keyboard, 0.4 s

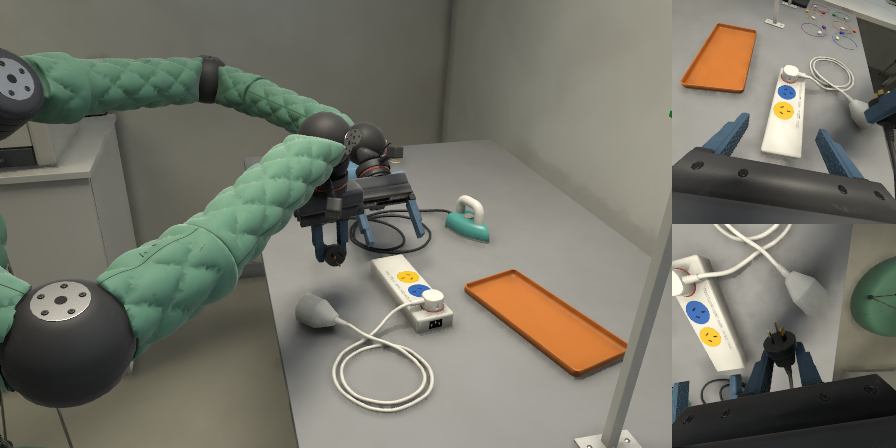R -11 509 890, 4 100 5, -94 5 -35, 30. L 110 526 982, 26 61 -75, -95 0 -32, 93. Camera 610, 0 46 89, 100 0 0

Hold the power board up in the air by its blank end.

R> r1 s2 x30 L> a4 f1 s6
